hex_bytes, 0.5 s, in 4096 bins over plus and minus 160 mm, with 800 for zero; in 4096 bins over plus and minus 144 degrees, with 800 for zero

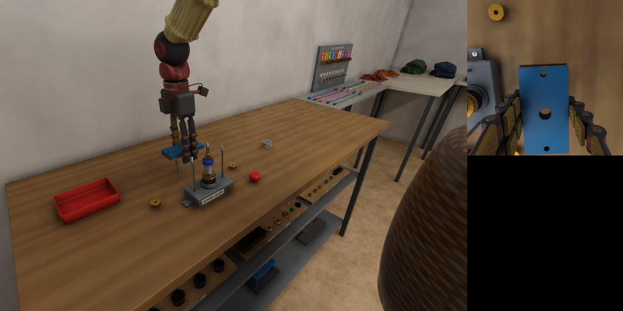R -145 323 604, 0 100 1, -68 0 73, 54. Camera 409, 1 49 87, 100 -1 0

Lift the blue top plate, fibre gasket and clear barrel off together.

80980383C800800800A75
